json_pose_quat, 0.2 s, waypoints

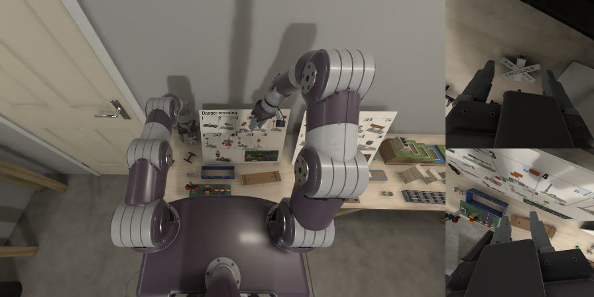R 466 -142 263, 0 24 -97, 50 -84 -21, 33. L 552 187 30, -9 -1 -100, 18 -98 0, 79. Base. Head 0 60. Camera 11 0 864, 49 0 -87, 0 -100 0
{"right": {"position": [0.466, -0.142, 0.263], "rotation": [0.118, -0.958, -0.259, -0.031], "gripper": 0.033}, "left": {"position": [0.552, 0.187, 0.030], "rotation": [0.003, 0.995, 0.092, -0.047], "gripper": 0.079}, "base": [0.000, 0.000, 0.000], "head": [0.001, 1.051]}

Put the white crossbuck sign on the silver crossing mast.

{"left": {"position": [0.551, 0.187, 0.019], "rotation": [0.003, 0.995, 0.091, -0.045]}, "head": [0.003, 1.048]}
